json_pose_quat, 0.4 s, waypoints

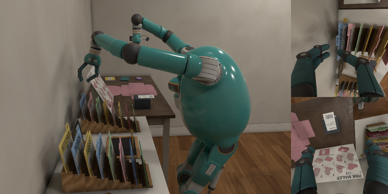R 386 -343 368, 1 0 -100, 0 100 0, 126, tips 0 -75 146, 12 74 147, -12 74 147. L 633 -11 281, 29 3 -96, -95 -14 -29, 18, tips 0 3 142, 12 -33 147, -12 -33 147. Base. Camera 285 1313 576, 2 -96 -28, -100 -3 1
{"right": {"position": [0.386, -0.343, 0.368], "rotation": [0.003, -0.001, 1.000, -0.002], "gripper": 0.126, "thumb": [0.000, -0.075, 0.146], "index": [0.012, 0.074, 0.147], "middle": [-0.012, 0.074, 0.147]}, "left": {"position": [0.633, -0.011, 0.281], "rotation": [0.107, -0.747, 0.648, -0.099], "gripper": 0.018, "thumb": [0.000, 0.003, 0.142], "index": [0.012, -0.033, 0.147], "middle": [-0.012, -0.033, 0.147]}, "base": [0.000, 0.000, 0.000]}

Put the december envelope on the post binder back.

{"right": {"position": [0.386, -0.343, 0.367]}, "left": {"position": [0.612, -0.011, 0.166], "rotation": [0.110, -0.745, 0.651, -0.097], "thumb": [0.000, 0.002, 0.142]}}
